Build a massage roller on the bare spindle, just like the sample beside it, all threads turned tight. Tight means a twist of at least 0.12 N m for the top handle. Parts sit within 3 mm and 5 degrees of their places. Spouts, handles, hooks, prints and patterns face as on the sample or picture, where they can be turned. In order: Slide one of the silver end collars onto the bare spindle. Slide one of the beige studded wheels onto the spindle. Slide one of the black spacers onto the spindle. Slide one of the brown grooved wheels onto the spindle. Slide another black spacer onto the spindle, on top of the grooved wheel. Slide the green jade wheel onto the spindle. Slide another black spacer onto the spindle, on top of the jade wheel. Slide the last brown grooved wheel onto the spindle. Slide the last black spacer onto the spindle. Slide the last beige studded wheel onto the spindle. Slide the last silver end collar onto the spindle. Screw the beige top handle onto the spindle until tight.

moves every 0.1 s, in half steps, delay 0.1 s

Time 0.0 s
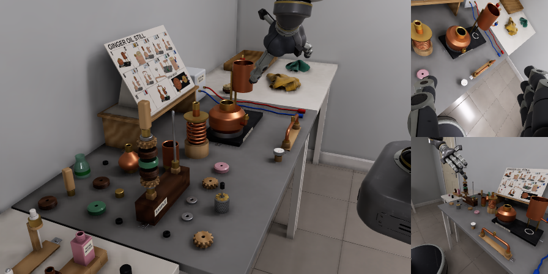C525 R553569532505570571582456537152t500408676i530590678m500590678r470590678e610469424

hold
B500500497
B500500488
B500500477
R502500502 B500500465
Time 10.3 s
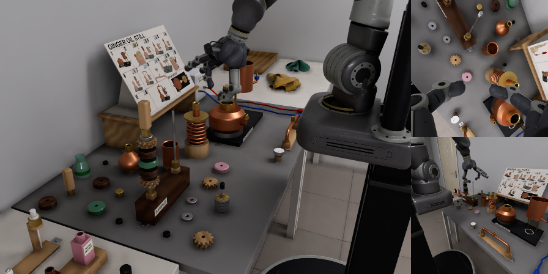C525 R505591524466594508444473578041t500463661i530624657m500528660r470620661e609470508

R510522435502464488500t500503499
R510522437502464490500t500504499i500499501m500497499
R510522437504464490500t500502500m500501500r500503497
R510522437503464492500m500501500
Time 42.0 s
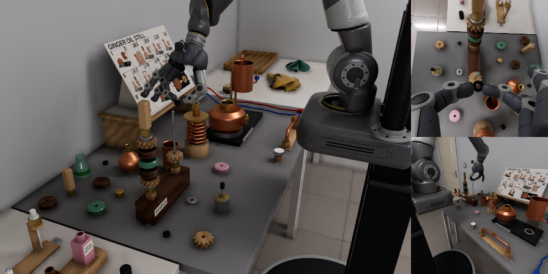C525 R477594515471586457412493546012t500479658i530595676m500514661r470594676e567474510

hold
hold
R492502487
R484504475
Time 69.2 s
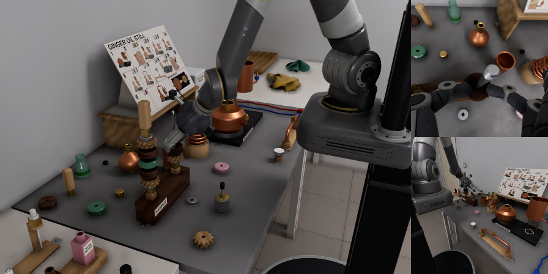C525 R475625508453580538554492584026t500473658i530616664m500522660r470617663e552482487

R500496500i500506495
R500490500r500502498
R500488500t500499500
R500488500t500503500i500501499r500501499
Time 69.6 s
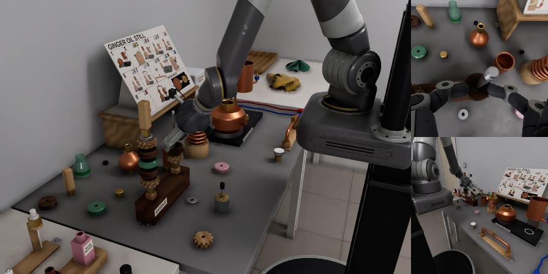C525 R475624508453580538554492584031t500470658i530624658m500524661r470623659e553481487

R500492500r500505496
Rt500503500
Rr500502498
hold
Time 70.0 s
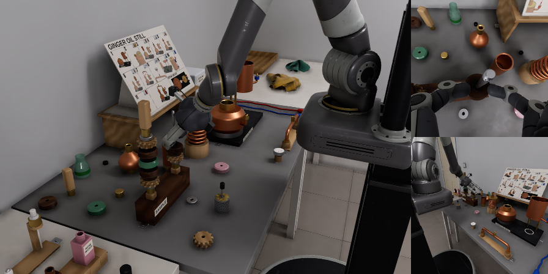C525 R475623508453580538554492584028t500473658i530624657m500524661r470625656e554480488

hold
Rt500494506m500507505
Rt500478516m500526516
Rt500454520m500549519
Rt500444511m500554510
Rt500459503m500534502
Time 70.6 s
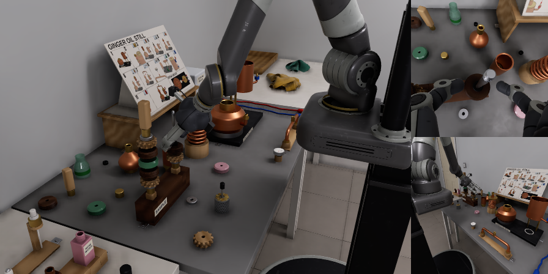C525 R475623508453580538554492584076t500452675i530624657m500551677r470625657e554480488

Rm500519497
Rt500490497
Rt500495498
R498498502t500500499m500497500
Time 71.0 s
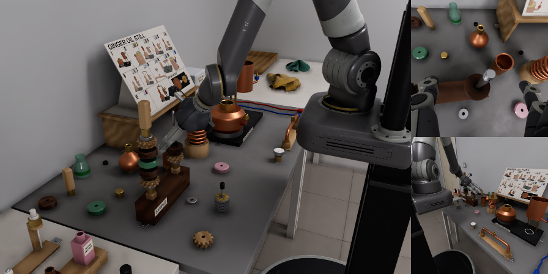C525 R475623508453580538554492584152t500411677i530624657m500589678r470625657e554480488

R491488505504502503500t500510499m500488500
R483476507507504505500t500511499m500488500
R468460513511506510500t500510499m500489499
R454444519512508512500t500508499m500489499
